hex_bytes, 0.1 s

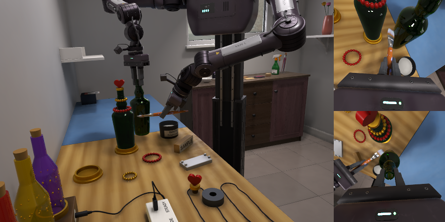R -134 162 1060, 0 100 1, -78 -1 63, 26. L -31 291 988, -56 78 27, 19 -20 96, 10. Base. Camera 429, -2 27 96, 100 6 0

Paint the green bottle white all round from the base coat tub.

800800800800800800FFF84080B7A4800800800FFF800800800
